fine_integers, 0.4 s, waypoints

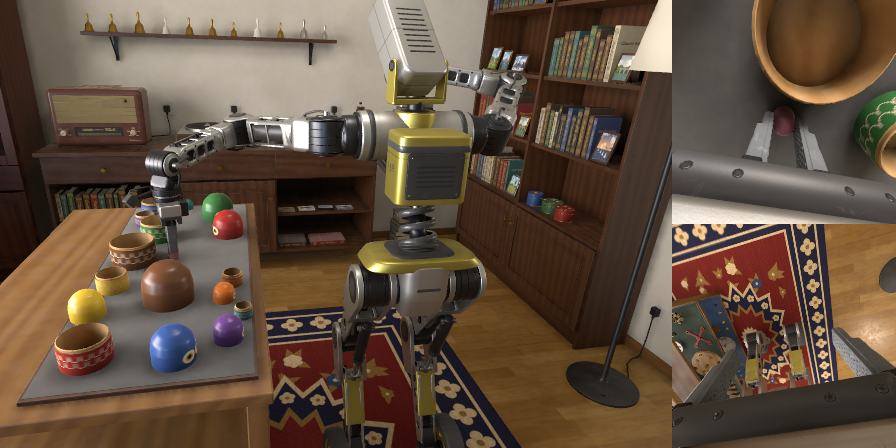R 383 -128 252, 0 0 -100, 0 -100 0, 110. L 36 611 45, 0 0 -100, 97 25 0, 25. Camera -1054 415 519, 91 -19 -36, -19 -98 3
38264,-12752,25208,-31411,0,3,11000,3625,61073,4515,-19174,-24885,-12,2505

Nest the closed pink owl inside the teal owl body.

38285,-12683,25175,-31413,-28,5,11000,3113,60808,5229,-19185,-24900,-92,2172
